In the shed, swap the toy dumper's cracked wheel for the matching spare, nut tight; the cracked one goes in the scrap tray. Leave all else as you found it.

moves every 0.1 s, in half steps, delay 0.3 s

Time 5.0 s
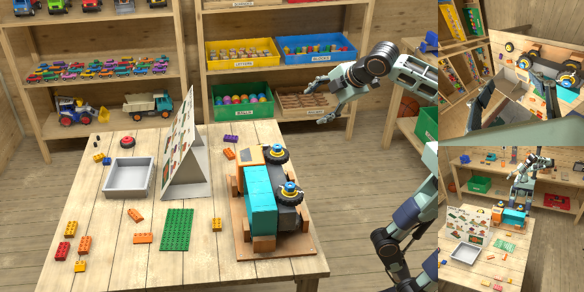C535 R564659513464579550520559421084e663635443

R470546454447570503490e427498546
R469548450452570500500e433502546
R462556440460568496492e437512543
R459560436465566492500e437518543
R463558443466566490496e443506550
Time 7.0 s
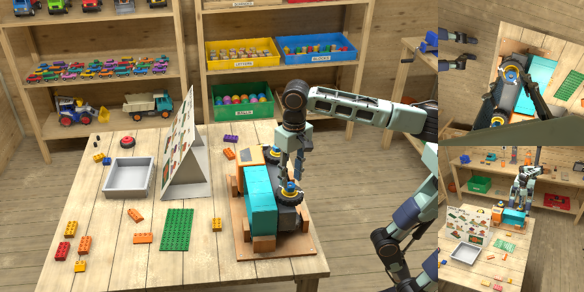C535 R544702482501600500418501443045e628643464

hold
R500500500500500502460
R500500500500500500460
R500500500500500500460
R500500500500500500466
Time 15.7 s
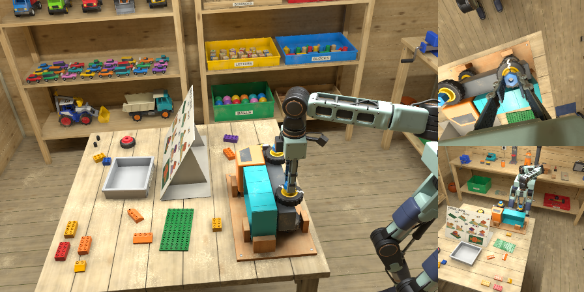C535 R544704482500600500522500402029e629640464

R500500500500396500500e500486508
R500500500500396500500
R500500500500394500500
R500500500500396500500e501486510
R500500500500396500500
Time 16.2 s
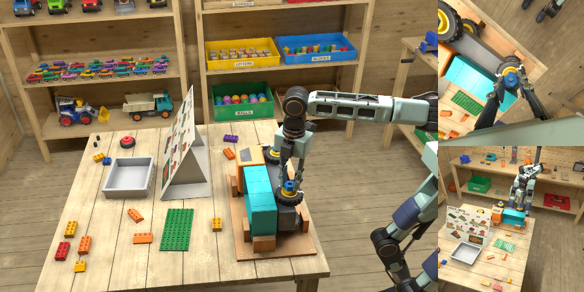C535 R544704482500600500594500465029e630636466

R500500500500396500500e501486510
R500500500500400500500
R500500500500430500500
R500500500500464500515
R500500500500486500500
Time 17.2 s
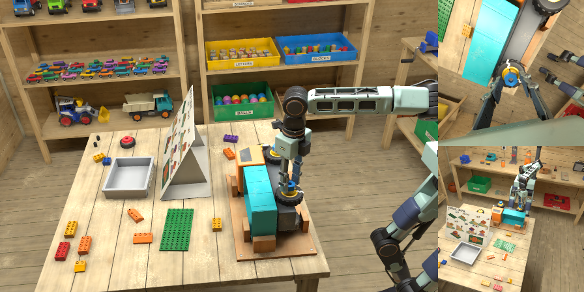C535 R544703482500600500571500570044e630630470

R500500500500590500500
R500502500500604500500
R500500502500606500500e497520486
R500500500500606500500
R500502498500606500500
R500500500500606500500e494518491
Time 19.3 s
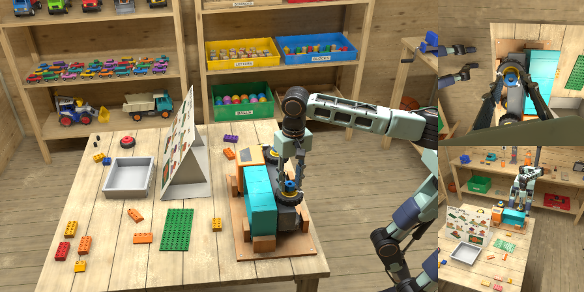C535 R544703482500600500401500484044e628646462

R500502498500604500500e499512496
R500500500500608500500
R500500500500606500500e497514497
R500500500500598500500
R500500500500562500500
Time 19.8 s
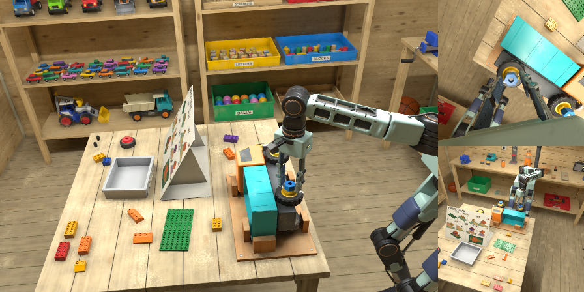C535 R544704482500600500434500575044e627649461

R500500500500522500500
R500500500
R500500500500500500460
R500500500500498500460
R500500500500498500460
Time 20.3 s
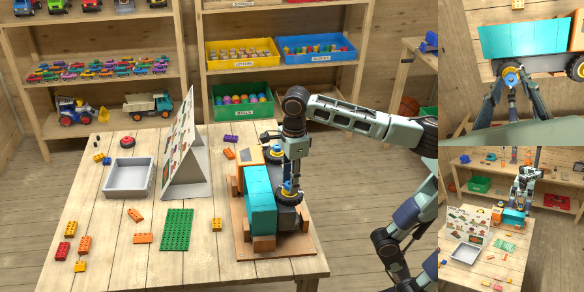C535 R544703482500600500476500597044e627650461

R500500500500500500464
hold
hold
hold
hold
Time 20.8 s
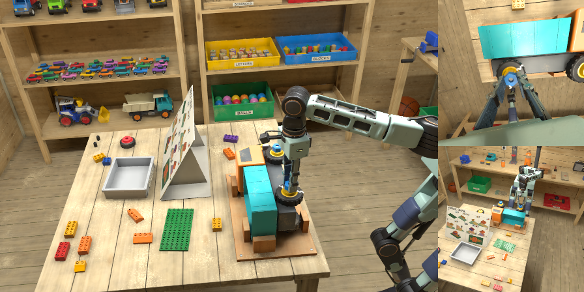C535 R544703482500600500475500597029e627650461

R500500500500456500500
R500498500500412500500e500494502
R500498500500394500500
R500498500500394500500e502494501
R500498500500394500500
R500498500500396500500
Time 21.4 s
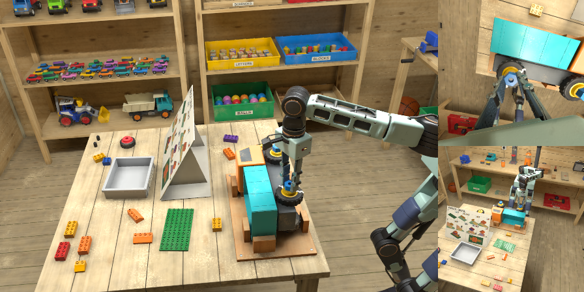C535 R544703482500600500430500572029e627649461

R500498500500396500500e501488504
R500498500500396500500
R500498500500396500500e500494502
R500500500500396500500
R500500500500394500500
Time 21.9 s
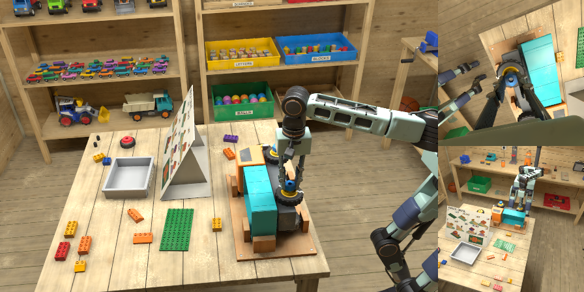C535 R544703482500600500402500480029e628646462

R500500500500394500500e501484506
R500500500500396500500e501490504
R500500500500394500500
R500500500500394500500e500486506
R500500500500394500500
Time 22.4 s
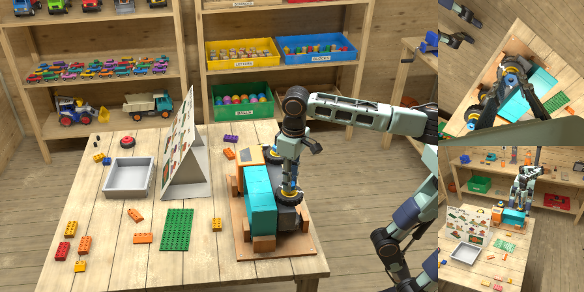C535 R544703482500600500462500407029e629643463

R500500500500396500500e501488506
R500500500500396500500
R500500500500396500500e502484508
R500500500500396500500
R500500500500394500500e502486508
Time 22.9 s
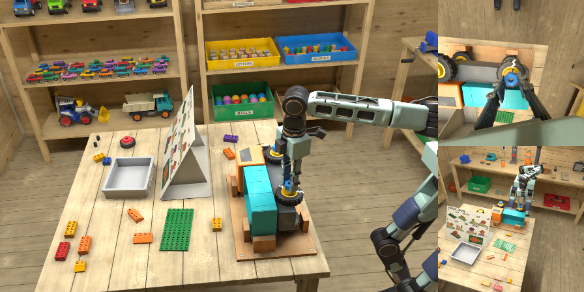C535 R544703482500600500558500418029e630639465

R500500500500396500500
R500500500500394500500e502484510
R500500500500396500500
R500500500500396500500e502486510
R500500500500402500500
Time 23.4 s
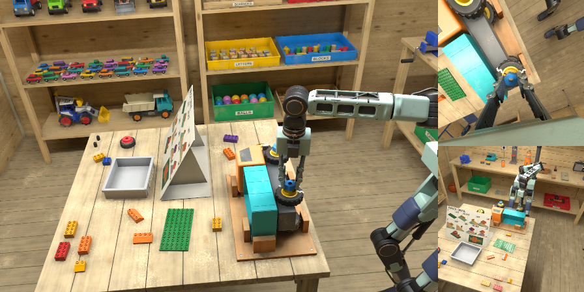C535 R544703482500600500600500504029e630634467

R500500500500434500500
R500500500500466500515
R500500500500486500500
hold
hold
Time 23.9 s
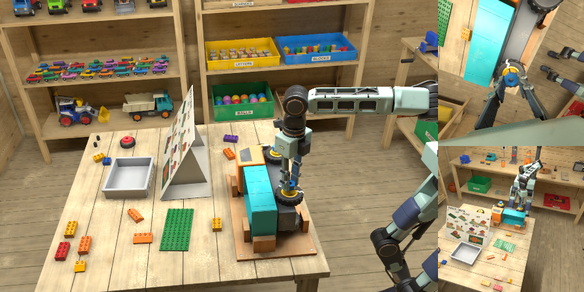C535 R544703482500600500573500569030e631631470

hold
hold
R500500500500546500500e498512490
R500500500500590500500
R500500500500604500500e497518486
R500500502500606500500
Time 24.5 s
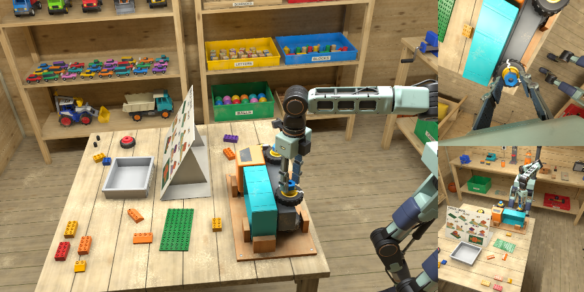C535 R544703482500600500574500567044e630631469

R500500500500608500500e497520488
R500500498500606500500
R500500498500606500500
R500500502500604500500e496518491
R500500502500608500500
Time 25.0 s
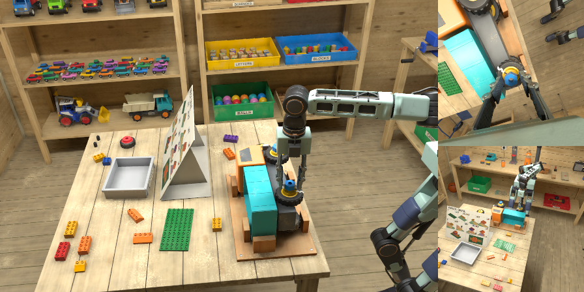C535 R544703482500600500597500474044e630636466

R500502500500608500500e496518491
R500500500500604500500
R500500500500606500500e495516495
R500500500498606500500
R500500498498608500500e495516495
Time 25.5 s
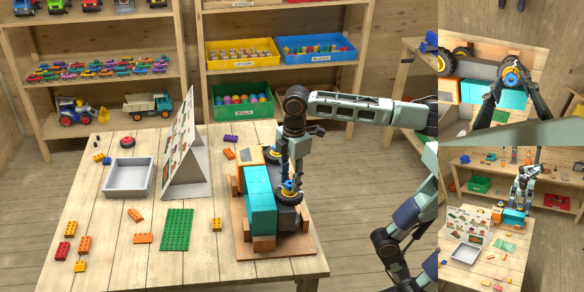C535 R544703482500600501530501405044e629640464

R500500500500606500500
R500502500500606498500e495516497
R500500500500606500500
R500500500500606500500e495512497
R500500498500608500500
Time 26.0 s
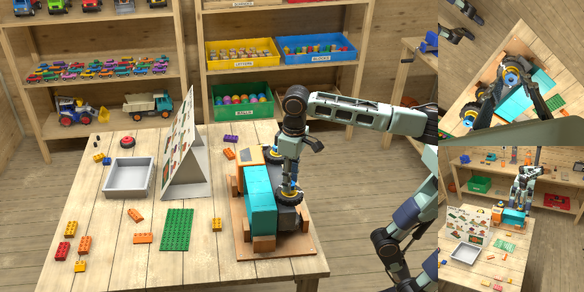C535 R544703482500600500435500424044e628644463

R500500500500604500500e497512497
R500500500500604500500
R500502500500606500500e497512497
R500500500500608500500
R500500500500604500500e498510499
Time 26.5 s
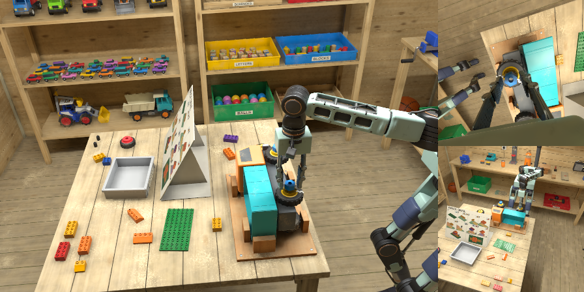C535 R544703482500600500401500513044e627647462

R500500500500606500500
R500500500500598500500e498510499
R500500500500560500500
R500500500500522500500
hold
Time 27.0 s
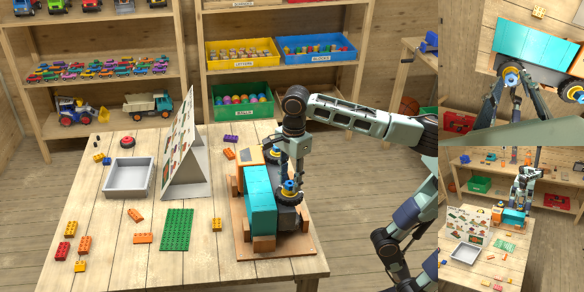C535 R544703482500600500458500591044e627650461

R500500500500500500460
R500500500500498500460
R500500500500498500460
R500500500500500500462
R500500500
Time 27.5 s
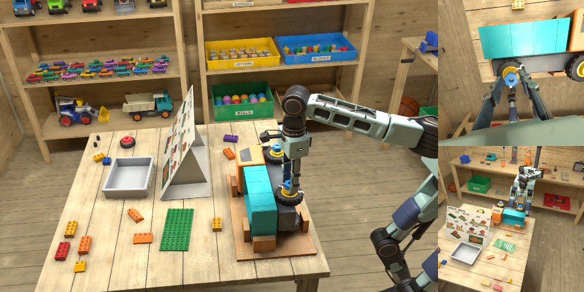C535 R544703482500600500476500597042e627650461

hold
hold
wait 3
R500500500500456500500
R500500500500412500500e504496499
R500500500500398500500
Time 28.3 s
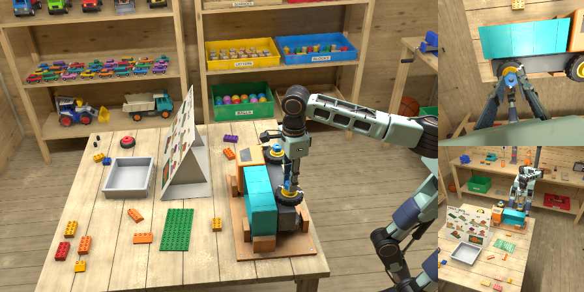C535 R544703482500600500475500597029e627650461

R500500500500394500500e500492502
R500500500500396500500
R500500500500396500500e502492501
R500500500500396500500
R500500500500394500500
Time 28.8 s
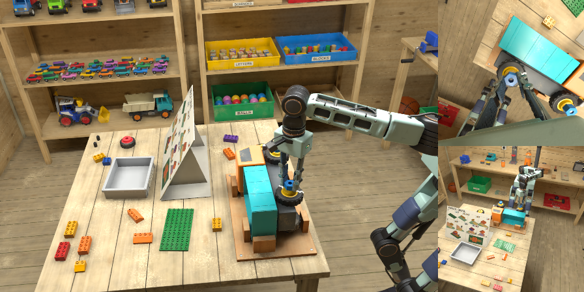C535 R544703482500600500412500548029e627648462

R500500502500396500500e501490504
R500500502500394500500
R500500500500396500500e499488504
R498500500500396500500
R498500500500394500500e501490504
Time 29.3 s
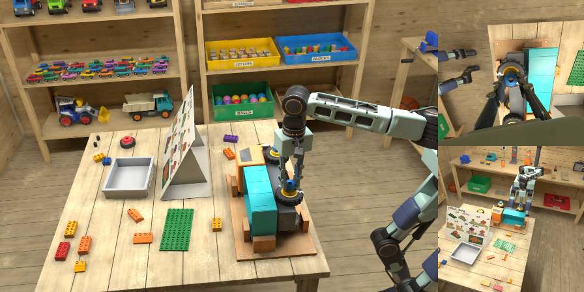C535 R544703482500600500412500452029e628645463

R500500500500394500500
R500500500500396500500e505488503
R500500500500396500500
R500500500500394500500e502484508
R500500500500396500500
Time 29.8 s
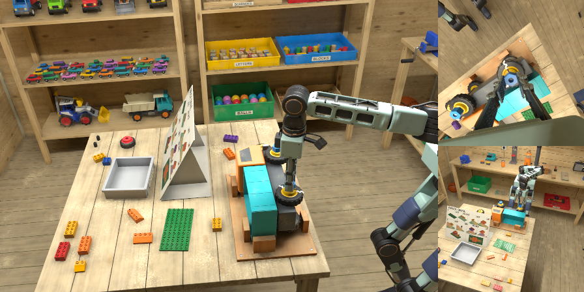C535 R544702482500600500491500400029e629641464

R500500500500394500500e501488506
R500500500500396500500
R500500500500394500500
R500500500500396500500e501484510
R500500500500396500500
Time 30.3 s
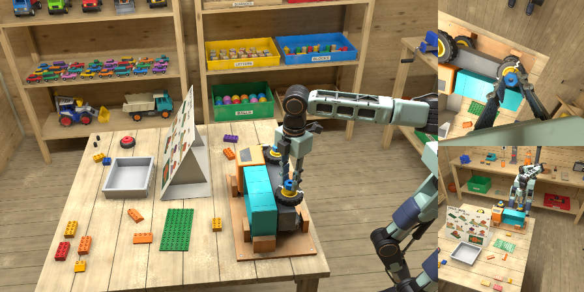C535 R544702482500600500579500439029e630637466

R500500500500396500500e500488508
R500500500500396500500
R500500500500402500500
R500500500500432500500e500490508
R500500500500464500500
